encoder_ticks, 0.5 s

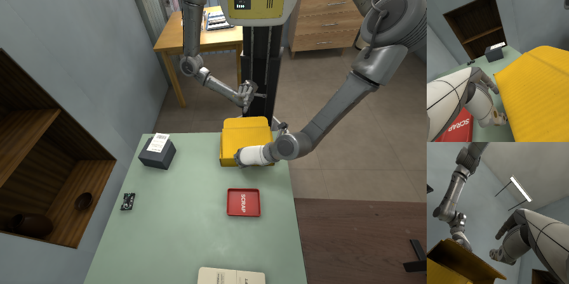R joints 12 17 -83 83 -107 -89 114, 398 30 147, 99 7 -14, 13 4 99, 14, tips 15 29 134, 16 72 136, 7 47 80, -11 44 72. L joints 77 38 -128 77 20 27 70, 603 85 61, -23 -16 -96, -31 95 -8, 32, tips 13 -18 134, 16 -84 136, 7 -47 80, -11 -44 71. Torso joints 849. Base. Camera 988 182 715, -53 -31 -79, -33 93 -14
2186,2245,1102,2996,825,1030,3348,14,15,29,134,16,72,136,7,47,80,-11,44,72,2921,2486,596,2920,2278,2356,2850,32,13,-18,134,16,-84,136,7,-47,80,-11,-44,71,849,0,0,2048

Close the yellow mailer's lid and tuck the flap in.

2186,2213,1110,2884,824,1010,3423,14,15,29,135,16,72,136,7,47,81,-11,43,71,2921,2485,596,2918,2279,2357,2850,32,13,-18,134,16,-84,136,7,-47,79,-11,-44,71,849,0,0,2048
